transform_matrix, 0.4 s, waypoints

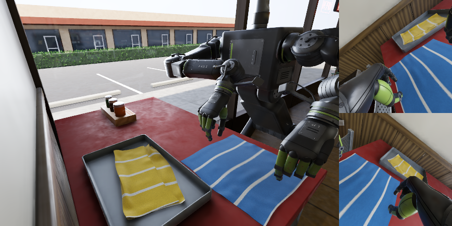R 411 155 865, -1 8 -100, 100 5 -1, 18, tips 15 24 125, 15 69 126, 7 44 74, -10 40 66, -22 39 59. L 392 367 857, 0 -9 -100, -100 -6 1, 17, tips 15 -24 124, 15 -69 125, 7 -44 75, -10 -41 66, -21 -39 60. Base. Camera 793 508 1158, -47 -79 -38, -85 52 -4
right matrix: -0.053 0.999 -0.011 0.411 0.995 0.053 0.084 0.155 0.084 -0.006 -0.996 0.865; gripper: 0.018; thumb: 0.015 0.024 0.125; index: 0.015 0.069 0.126; middle: 0.007 0.044 0.074; ring: -0.010 0.040 0.066; little: -0.022 0.039 0.059
left matrix: 0.063 -0.998 -0.005 0.392 -0.994 -0.063 -0.094 0.367 0.094 0.011 -0.996 0.857; gripper: 0.017; thumb: 0.015 -0.024 0.124; index: 0.015 -0.069 0.125; middle: 0.007 -0.044 0.075; ring: -0.010 -0.041 0.066; little: -0.021 -0.039 0.060
base: 0.000 0.000 0.000

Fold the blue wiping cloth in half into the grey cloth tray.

right matrix: -0.053 0.999 -0.011 0.411 0.995 0.054 0.085 0.154 0.085 -0.007 -0.996 0.858; thumb: 0.015 0.023 0.124; index: 0.016 0.069 0.125; little: -0.021 0.039 0.058
left matrix: 0.063 -0.998 -0.004 0.392 -0.994 -0.062 -0.094 0.367 0.094 0.010 -0.996 0.857; middle: 0.007 -0.043 0.074; ring: -0.010 -0.041 0.065
